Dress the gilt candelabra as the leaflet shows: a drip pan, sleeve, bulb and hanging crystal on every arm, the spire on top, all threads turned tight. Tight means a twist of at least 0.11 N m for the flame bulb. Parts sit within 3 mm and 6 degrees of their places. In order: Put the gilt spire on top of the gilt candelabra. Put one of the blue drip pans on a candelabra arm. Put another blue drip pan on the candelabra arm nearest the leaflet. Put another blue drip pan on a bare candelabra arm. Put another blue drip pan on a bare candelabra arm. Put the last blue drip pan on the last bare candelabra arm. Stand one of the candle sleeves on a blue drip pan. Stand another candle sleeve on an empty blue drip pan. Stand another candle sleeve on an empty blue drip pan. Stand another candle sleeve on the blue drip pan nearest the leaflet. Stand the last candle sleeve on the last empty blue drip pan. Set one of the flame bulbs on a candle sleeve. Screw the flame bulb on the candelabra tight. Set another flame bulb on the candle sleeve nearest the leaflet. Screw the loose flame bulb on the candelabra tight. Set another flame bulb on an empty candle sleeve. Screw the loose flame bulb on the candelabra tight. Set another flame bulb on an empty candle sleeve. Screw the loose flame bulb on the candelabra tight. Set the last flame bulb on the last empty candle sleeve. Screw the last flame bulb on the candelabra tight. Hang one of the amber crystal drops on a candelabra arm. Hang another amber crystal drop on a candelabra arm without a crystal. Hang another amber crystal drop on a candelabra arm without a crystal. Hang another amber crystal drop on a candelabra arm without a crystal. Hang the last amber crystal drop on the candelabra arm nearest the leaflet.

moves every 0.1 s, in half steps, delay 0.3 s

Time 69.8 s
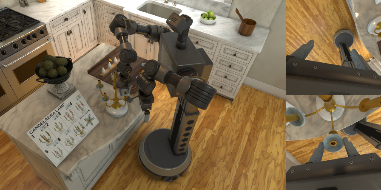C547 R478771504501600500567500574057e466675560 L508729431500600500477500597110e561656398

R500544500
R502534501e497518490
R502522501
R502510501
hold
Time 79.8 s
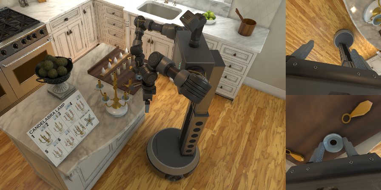C547 R500828613500600500584500554054e500723664 L511729448500600500495500600110e558656406

R464408451e473424457
R457410447e475426451
R454410444
R453410441
R455414442
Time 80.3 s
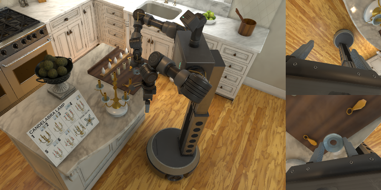C547 R493806604500600500584500554054e495705656 L511729448500600500495500600110e558656406

R451416439
R450418438
R449422434e493442436
R448428431e498434427
R445432428e500434415
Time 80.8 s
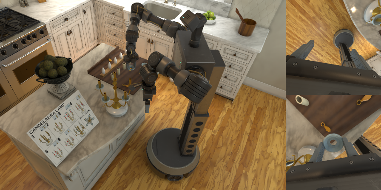C547 R480782588500600500584500554054e491688642 L511729448500600500495500600110e558655406

R444436423e500450415
R443442421e497466412
R442450423e497478410
R449462434
R460472444
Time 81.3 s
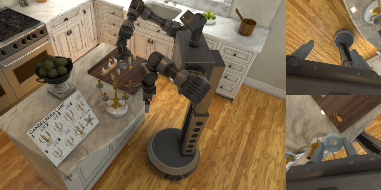C547 R466764569501600500584499554054e490674620 L511729448500600500495500600110e558656406

R473480463
R483488477
R493494491
hold
hold
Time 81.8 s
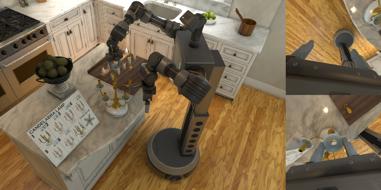C547 R455756554501600500584499554054e490672603 L511729447500600500495500600110e558656406

hold
hold
R500506500
R500512500
R500522500
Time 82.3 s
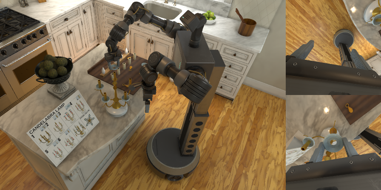C547 R454755554500600500584500554054e490672603 L511729448500600500495500600110e558656406

R500530500
R500534500
R500534500
R500528500
R502520501
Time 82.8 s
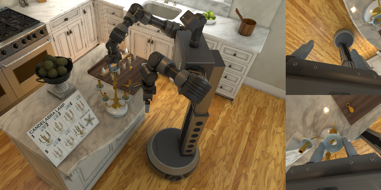C547 R454762554500600500584500554054e489676603 L511729448500600500495500600110e558656406

R502510501
R500506500
hold
hold
hold
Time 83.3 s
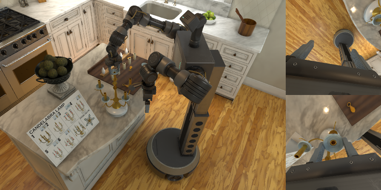C547 R454767554500600500584500554054e487679603 L511729448500600500495500600110e558656406

R502506501
R502512501
R502524501
R500536500
R500546500
R500550500
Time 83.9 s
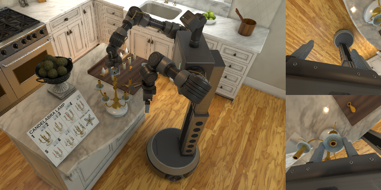C547 R454770554500600500584500554054e486681603 L511729448500600500495500600110e558656406

R500544500e492522497
R500534500
R500520500
R502510501
R500504500
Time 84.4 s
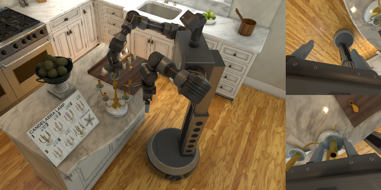C547 R454781554501600500584500554054e484688603 L511729448500600500495500600110e558655406

hold
hold
hold
R499500502500500500520
hold
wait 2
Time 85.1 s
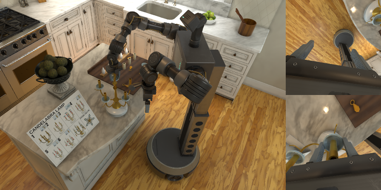C547 R454782554500600500584500554059e484689603 L511729448500600500495500600110e558656406

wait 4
R500492500
R500484500
R502474501
R501466504
R498466518
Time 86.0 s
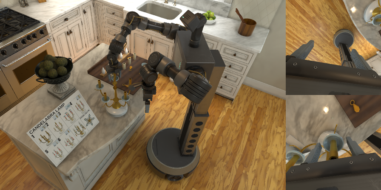C547 R454781554500600500584500554074e484688603 L511729448500600500495500600110e558656406

R497474539
R505496559
R514516575
R529530586
R540536592e511510591
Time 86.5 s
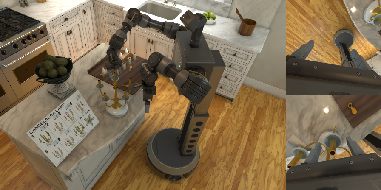C547 R454774561500600500584500554074e486683610 L511729447500600500495500600110e558656406

R547540595e516512593
R553538592e520516594
R555538591e523520591
R555538591e528522590
R558540594e534524590
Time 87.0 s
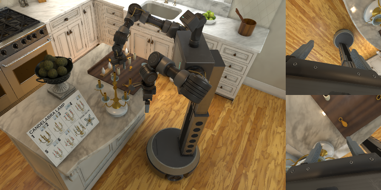C547 R463783582500600500584500554074e489687634 L511729448500600500495500600110e558656406

R559540592500500500503e539526588
R560540591e544530585
R560540591e553548592
R560540591e561552593
R560542591e567548587
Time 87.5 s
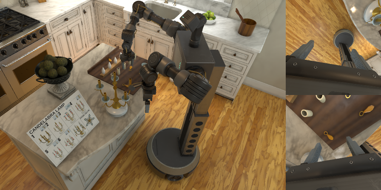C547 R480794609500600500584500554077e498693658 L511729448500600500495500600110e558656406

R560544591e577554584
R558544590e583552578
R557544592
R555544591
R553548591e600544558 Le502500501
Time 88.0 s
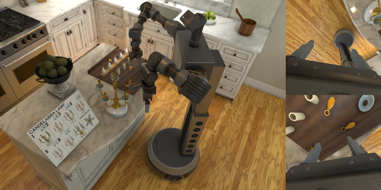C547 R494804630500600500584500554077e518707682 L511729448500600500495500600110e558656406

R548546587e600542548
R541542578
R531536564
R522526541
R510516525
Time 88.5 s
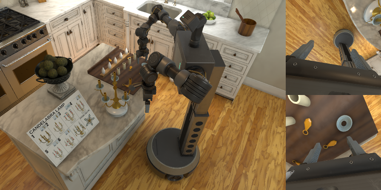C547 R508816654500600500584500554077e543717696 L511729448500600500495500600110e558656406

R505506510
hold
hold
hold
R497506501
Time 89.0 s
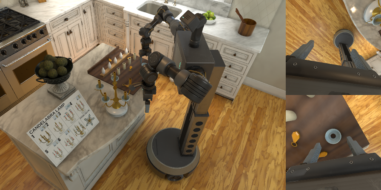C547 R512821662500600500584500554077e549718698 L511729448500600500495500600110e558656406

R497516501
R497528501
R497538501500500500492
R497542501
R500540500500500500490
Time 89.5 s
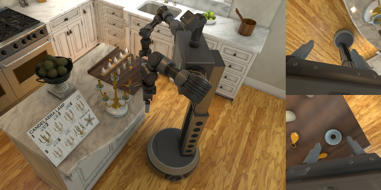C547 R511826663500600500584500554077e547719697 L511729448500600500495500600110e558656406

R503528499
R502516501
R500508500
hold
hold
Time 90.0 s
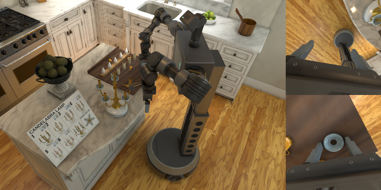C547 R511833663500600500584500554067e543722695 L511729448500600500495500600110e558656406

R500498500500500500480
hold
hold
hold
hold
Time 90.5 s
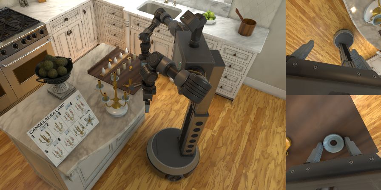C547 R511834663500600500584500554056e543723695 L511729448500600500495500600110e558656406

R500500500500500500491
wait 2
R500494500
R500486500
R501470498
R499456496
R491442484
R483434469
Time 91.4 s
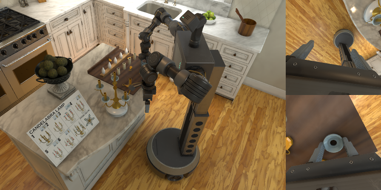C547 R511830662500600500584500554055e544721696 L511729448500600500495500600110e558656406

R475432449
R466434433
R462440419
R463446413
R465450407e408470449
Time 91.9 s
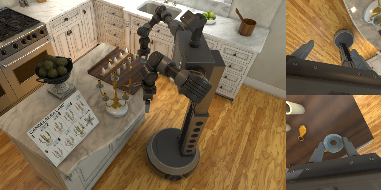C547 R506814652500600500584501554055e540717694 L511729448500600500495500600110e558656406

R464450403e405466439
R467452402e406456429
R470452398e409444420
R472452397e416446412
R474452398e427452411
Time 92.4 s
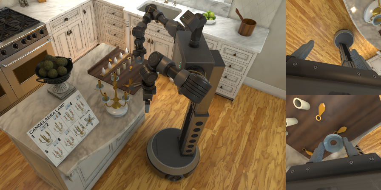C547 R496799625500600500584500554055e516709680 L511729448500600500495500600110e558656406

R476452398e437440406
R478450399e447438403
R482450399e455446404
R485448397
R487448398
